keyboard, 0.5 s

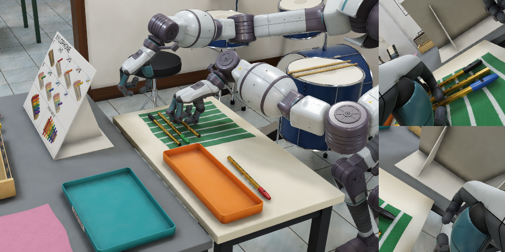R -174 767 1717, 0 100 0, -89 0 -45, 10, tips 24 37 133, 26 80 135, 9 54 93. L -11 804 1558, -22 97 -13, 84 26 48, 5, tips 24 -38 133, 28 -72 136, 9 -56 79. Base. Camera 815, 1 46 89, 100 -2 0

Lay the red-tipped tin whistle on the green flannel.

R> x1 L> d29 r37 s39 i1 e1 l2 z23 thumb 0 15 2 index -3 -19 -1 middle 0 1 12
